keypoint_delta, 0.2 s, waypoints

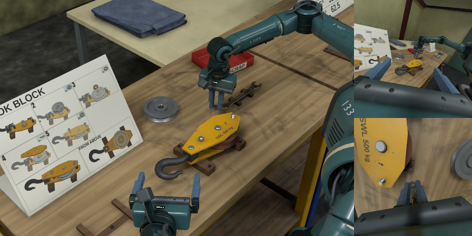R 125 917 1195, -1 100 1, -92 -1 38, 16. L -19 735 693, 13 7 99, 99 -7 -12, 110. Base. Camera 996, 0 63 78, 100 0 0

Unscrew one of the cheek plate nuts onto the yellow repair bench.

R487515513479499500518499502 L500500500 B500500500
